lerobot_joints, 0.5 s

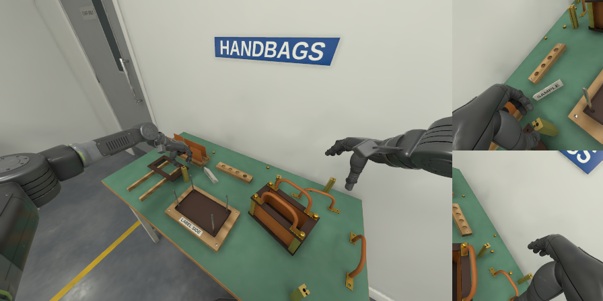R joints 122 80 -101 131 -111 71 -125, 423 -306 1104, 17 0 -98, 98 0 17, 96, tips 15 -12 123, 21 106 124, 4 106 125, -13 107 122, -28 104 102. L joints 90 42 -99 67 113 -49 -34, 612 232 931, -1 0 -100, -65 76 0, 36, tips 15 -22 124, 24 -72 126, 6 -72 125, -10 -40 66, -21 -39 60. Torso joints 304. Base. Camera 96 3 1409, 79 4 -61, 4 -100 0
{"right_j1.pos": 121.7, "right_j2.pos": 80.1, "right_j3.pos": -101.0, "right_j4.pos": 131.0, "right_j5.pos": -111.3, "right_j6.pos": 71.2, "right_j7.pos": -125.4, "right_grip.pos": 100, "right_thumb_x.pos": 15.0, "right_thumb_y.pos": -12.0, "right_thumb_z.pos": 123.1, "right_index_x.pos": 21.1, "right_index_y.pos": 105.6, "right_index_z.pos": 124.2, "right_middle_x.pos": 4.0, "right_middle_y.pos": 106.3, "right_middle_z.pos": 125.3, "right_ring_x.pos": -12.5, "right_ring_y.pos": 106.7, "right_ring_z.pos": 121.6, "right_little_x.pos": -28.1, "right_little_y.pos": 104.4, "right_little_z.pos": 102.2, "left_j1.pos": 90.3, "left_j2.pos": 42.0, "left_j3.pos": -98.5, "left_j4.pos": 66.5, "left_j5.pos": 113.1, "left_j6.pos": -48.6, "left_j7.pos": -34.3, "left_grip.pos": 37, "left_thumb_x.pos": 15.0, "left_thumb_y.pos": -21.6, "left_thumb_z.pos": 124.2, "left_index_x.pos": 23.8, "left_index_y.pos": -72.3, "left_index_z.pos": 125.7, "left_middle_x.pos": 6.0, "left_middle_y.pos": -72.1, "left_middle_z.pos": 124.9, "left_ring_x.pos": -9.8, "left_ring_y.pos": -40.1, "left_ring_z.pos": 66.5, "left_little_x.pos": -20.9, "left_little_y.pos": -39.3, "left_little_z.pos": 59.8, "t1.pos": 304.3, "forward.pos": 0.0, "left.pos": 0.0, "turn_left.pos": 0.0}

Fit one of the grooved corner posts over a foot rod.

{"right_j1.pos": 121.7, "right_j2.pos": 80.1, "right_j3.pos": -101.1, "right_j4.pos": 131.0, "right_j5.pos": -111.3, "right_j6.pos": 71.2, "right_j7.pos": -125.4, "right_grip.pos": 100, "right_thumb_x.pos": 14.9, "right_thumb_y.pos": -12.0, "right_thumb_z.pos": 123.1, "right_index_x.pos": 21.1, "right_index_y.pos": 105.6, "right_index_z.pos": 124.3, "right_middle_x.pos": 3.9, "right_middle_y.pos": 106.3, "right_middle_z.pos": 125.3, "right_ring_x.pos": -12.6, "right_ring_y.pos": 106.7, "right_ring_z.pos": 121.6, "right_little_x.pos": -28.2, "right_little_y.pos": 104.3, "right_little_z.pos": 102.2, "left_j1.pos": 87.8, "left_j2.pos": 41.6, "left_j3.pos": -98.6, "left_j4.pos": 66.1, "left_j5.pos": 111.9, "left_j6.pos": -45.9, "left_j7.pos": -33.9, "left_grip.pos": 37, "left_thumb_x.pos": 15.1, "left_thumb_y.pos": -20.8, "left_thumb_z.pos": 124.0, "left_index_x.pos": 23.7, "left_index_y.pos": -72.2, "left_index_z.pos": 125.7, "left_middle_x.pos": 6.0, "left_middle_y.pos": -72.2, "left_middle_z.pos": 124.9, "left_ring_x.pos": -9.8, "left_ring_y.pos": -40.0, "left_ring_z.pos": 65.6, "left_little_x.pos": -21.4, "left_little_y.pos": -39.3, "left_little_z.pos": 59.6, "t1.pos": 304.3, "forward.pos": 0.0, "left.pos": 0.0, "turn_left.pos": 0.0}
